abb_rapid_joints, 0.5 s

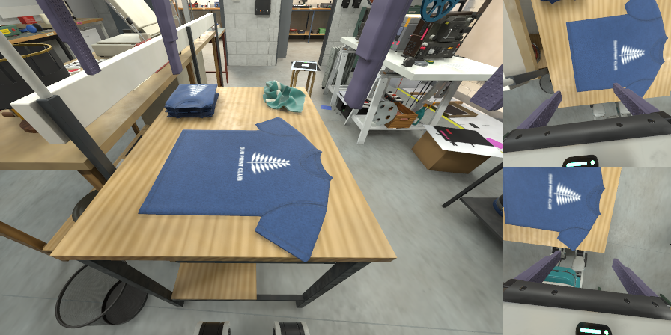R joints 140 39 -91 95 -45 114 -112, 331 -178 1101, 0 0 -100, -2 -100 0, 128. L joints 133 27 -100 66 -58 114 -136, 471 194 1092, 0 0 -100, 2 -100 0, 128. Torso joints 203. Base. Head 0 45. Camera 151 0 1174, 71 0 -71, 0 -100 0
T_ROB_R: MoveAbsJ [140.5,38.5,-91.1,95.4,-45.0,114.2,-112.3], vmax, fine, tool0;
T_ROB_R: g_MoveTo 128.0;
T_ROB_L: MoveAbsJ [132.7,27.0,-99.8,66.1,-58.3,114.1,-136.3], vmax, fine, tool0;
T_ROB_L: g_MoveTo 128.0;
Set_torso [202.8];
Set_base [0.0,0.0,0.0];
Set_head [0.0,45.1];

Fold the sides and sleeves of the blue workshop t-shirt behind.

T_ROB_R: MoveAbsJ [141.9,37.3,-103.3,94.3,-47.4,106.0,-108.3], vmax, fine, tool0;
T_ROB_R: g_MoveTo 105.0;
T_ROB_L: MoveAbsJ [133.3,26.6,-110.0,66.1,-55.3,106.8,-128.9], vmax, fine, tool0;
T_ROB_L: g_MoveTo 105.0;
Set_base [0.0,-0.1,0.0];
